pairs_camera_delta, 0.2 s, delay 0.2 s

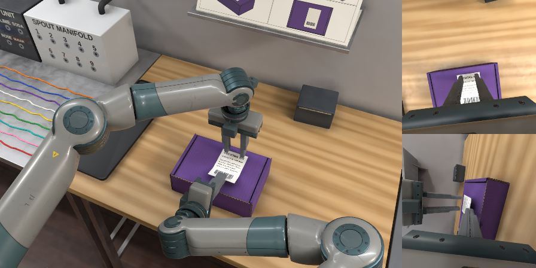R 52 118 1012, 40 -37 84, -14 88 46, 0. L 96 43 1062, 8 57 82, 91 30 -29, 36. Base. Camera 1785, -2 -67 -74

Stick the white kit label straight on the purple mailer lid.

R: position x=+0 y=+0 z=-1 rotation rx=-0.1 ry=+0.0 rz=+0.0 grip=-1 | L: position x=+0 y=+17 z=+19 | base forward=+0 left=+0 turn_left=+0.0
